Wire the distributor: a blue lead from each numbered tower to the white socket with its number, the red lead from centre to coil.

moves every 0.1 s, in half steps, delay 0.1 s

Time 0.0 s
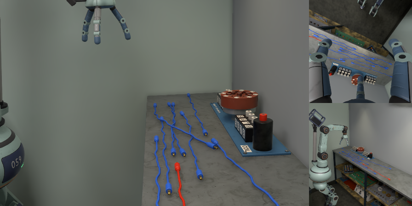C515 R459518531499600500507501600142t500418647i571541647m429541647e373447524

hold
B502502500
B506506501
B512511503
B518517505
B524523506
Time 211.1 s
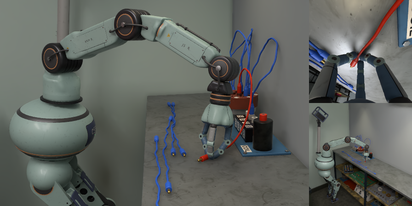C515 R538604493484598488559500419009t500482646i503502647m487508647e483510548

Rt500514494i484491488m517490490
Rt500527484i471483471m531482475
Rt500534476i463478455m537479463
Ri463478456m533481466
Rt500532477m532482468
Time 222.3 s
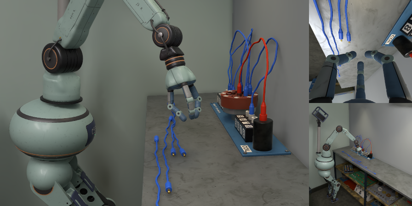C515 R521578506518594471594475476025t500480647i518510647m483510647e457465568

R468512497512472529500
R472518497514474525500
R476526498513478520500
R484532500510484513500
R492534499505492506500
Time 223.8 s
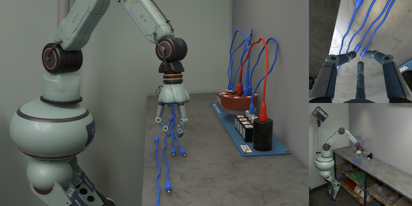C515 R511593508500599486600500500025t500480647i518510647m483510647e463472561

R491546515
R493540508
R495532504
R497524500
R496518498
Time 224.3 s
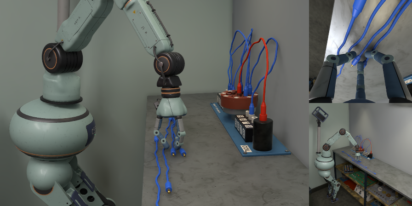C515 R509603511500599486600500500025t500480647i518510647m483510647e466476559

R497512500
R497508500
Rm499500500
hold
Rt500499500i502500502
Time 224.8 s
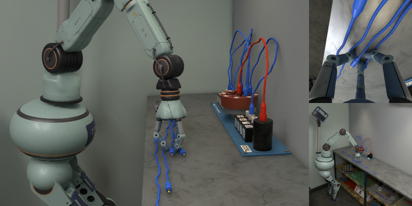C515 R509604511501599486600500501024t500480647i517510645m482511647e466477558

Rt500505500i499498502m504497500
Ri498498501
Rt500505500i498498501m505497500
Rt500505500i498498501m502499500
Rt500499500i498498501m500500499
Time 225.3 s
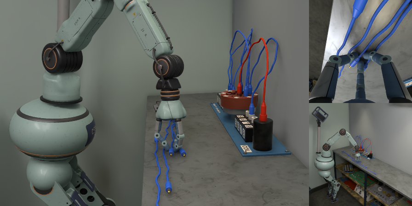C515 R509604510500599486600500500016t500485647i513508646m485509647e466477558

Rt500499500i497498501
Ri497498500
Ri497498501
Ri497498501
Ri497498501
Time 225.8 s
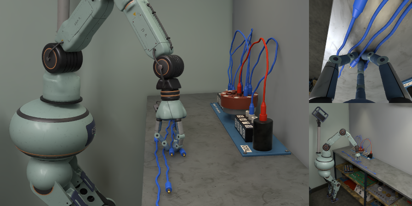C515 R509604510500599486600500501013t500484647i509505646m485510646e466477558

Ri496498500
Ri496498500
Ri496497500m500499500
Ri496497500
Rt500507497i493495495m507495496
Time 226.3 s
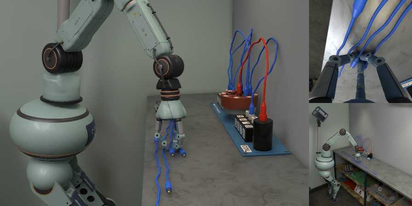C515 R509604510500599486600500500011t500484647i505503647m484509647e466477558

Rt500521489i477487481m524486484
Rt500532479i466480463m536479469
Rt500533475i463478457m532480468
Rt500533476m528481472
hold
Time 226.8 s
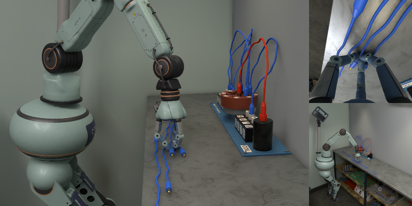C515 R509604510500599486600500500000t500487645i504503646m496505641e466477558

hold
R500496500
R500486500
R503472500t500530478i464478461m526483475
R504462502498502497500t500525483i469481470m520486482
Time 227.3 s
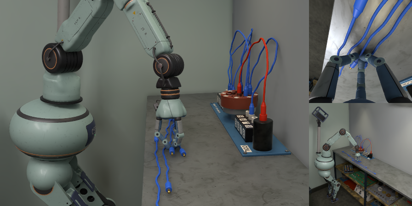C515 R509601510500599486600500500000t500487645i504503646m496505641e465475559

R512458506495510491500t500520489i475485479m514489489
R520458510492516483500t500516492i480488485m509492494
R531464514489524476500
R538472516488530469500m510492493
R541476516492532463500i480487484
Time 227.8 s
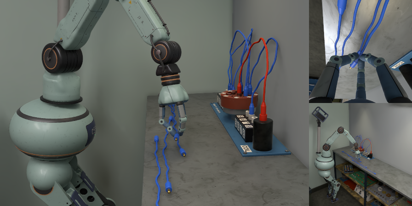C515 R516591513515596476597481483001t500487646i504504646m495505642e460468566

R541478516496532462500
R542478518499532460500
R545478518502532458500
R545478518506530455500t500518490i477486482m513490491
R545478518510530454500t500517491i479487484m511492492
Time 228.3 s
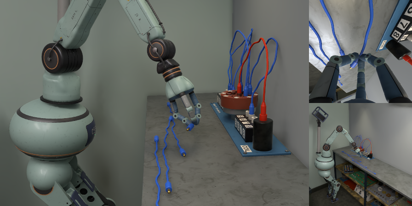C515 R529585517541585467573448457001t500487646i504503646m495505642e458464571

R544480517514526456500
R545482518518524455500
R542482518521522456500t500520488i475485479m515489488
R544480517523522454500t500523486i472483475m519487485
R544480517526520455500t500520489i475485480m515489489
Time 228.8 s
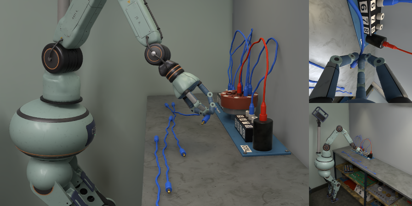C515 R542579521566568467535434434001t500487646i504503646m495505642e460465572

R542480515530518457500t500523486i472483475m518487485
R542480515534516456500t500520488i475485479m514489489
R545480516537514453500t500523486i472483475m518487485
R546478517540510454500t500527483i468481470m522485481
R545480516543508454500t500529480i465479464m525483477
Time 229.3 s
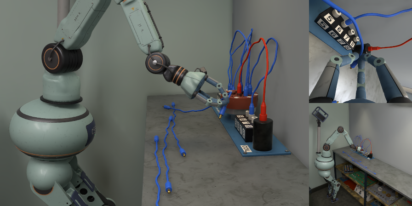C515 R555573526585545474498452412001t500487646i504503646m496505642e464470569

R544480514542504457500t500532477i463478459m527482473
R544482514542502460500t500533475i462477456m528481470
R543488512540498464500
R546494510537496466500
R545504506529496475500
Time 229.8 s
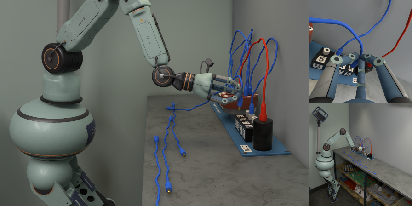C515 R567568530597519485486491401000t500487646i504503646m496505641e472479565

R542516502518498484500
R534522499508498491500t500531478i463478460m526482474
R524522499t500526483i468481469m521485481
R514518499t500521488i474484478m515489488
R506512501t500516491i479487484m510492493
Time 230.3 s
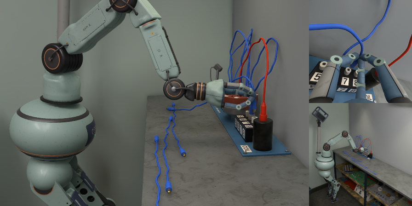C515 R576572530598512488487501401000t500487646i504503646m496505642e479489562

R502506499
R500502500
Rt500517491
hold
hold
R498500501502500503500
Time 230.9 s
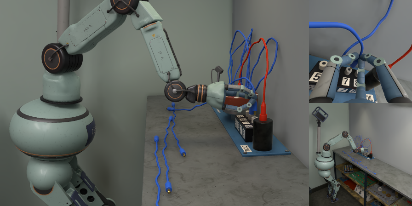C515 R576573530598512487487501401001t500487646i504503647m495505642e479489562

R498502504503500508500
R500506503
R502510499
R505512496501500502500
R508512497
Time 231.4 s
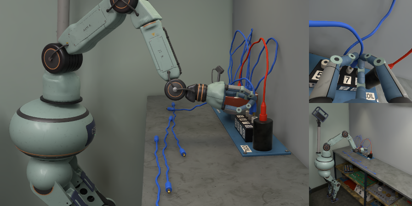C515 R576575530598516488487502401001t500487646i504503647m495505642e479489562

R504512499
R500512500
R498514501
R498514501t500521488i475485479m515489488
Rt500524485i471483474m518487484
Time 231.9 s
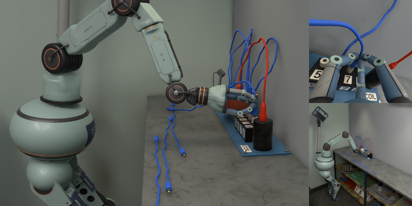C515 R576578530598516488487502401001t500487646i505503647m495505642e480491562

Rt500527483i468481469m522485481
Rt500530480i465479464m525483477
Rt500532476i462478458m527482472
R500508497t500534475i461477456m528481470
R500520497m528481470
